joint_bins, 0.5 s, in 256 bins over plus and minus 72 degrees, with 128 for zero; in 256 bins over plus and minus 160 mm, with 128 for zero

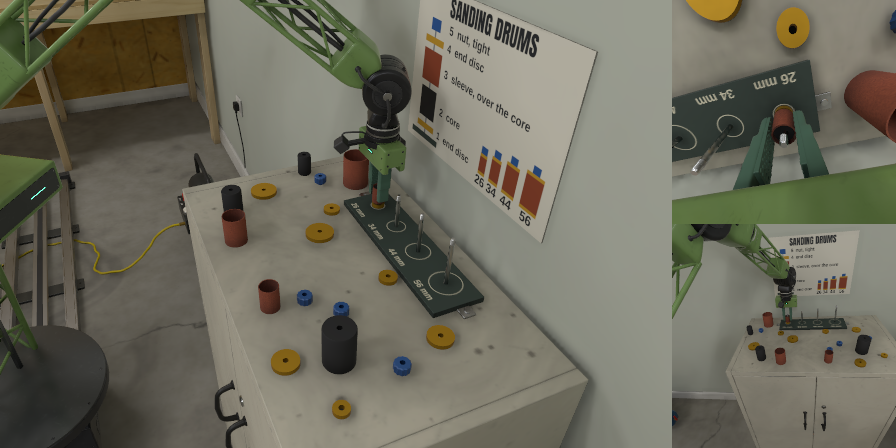R joints -10 48 81 0 51 -24, 972 168 32, 0 0 -100, -57 82 0, 25. Torso joints 618. Base. Camera 1069 -783 656, -15 79 -59, 98 20 1

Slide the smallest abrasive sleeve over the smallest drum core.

128 128 128 128 127 128 98 128 128 128 128
